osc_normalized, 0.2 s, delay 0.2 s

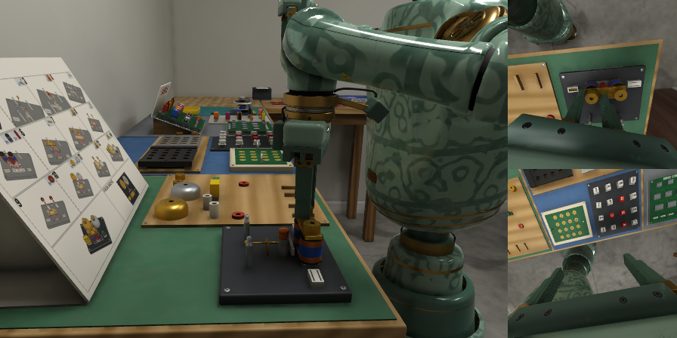R 332 -245 302, 0 0 -100, 0 -100 0, 110. L 386 377 70, 0 0 -100, 32 95 0, 29. Base. Camera 488 893 266, -6 -96 -27, -100 6 1

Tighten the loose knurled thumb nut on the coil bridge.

[0.000, 0.000, 0.000, 0.000, 0.000, 0.000, -1.00, 0.002, 0.003, 0.002, -0.002, 0.003, -0.095, 0.71, 0.000, 0.000, 0.000]
